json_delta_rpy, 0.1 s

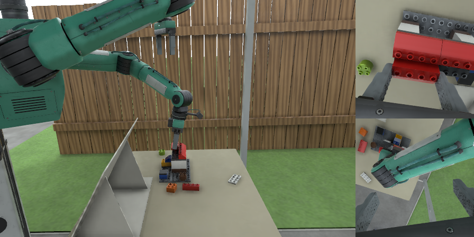R 579 5 503, 0 0 -100, 0 100 0, 110. L 567 -69 104, -15 9 -98, -52 -85 1, 63. Base. Camera 95 -943 521, 47 84 -29, 87 -50 -4

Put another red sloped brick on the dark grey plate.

{"left": {"grip": 0.48}}
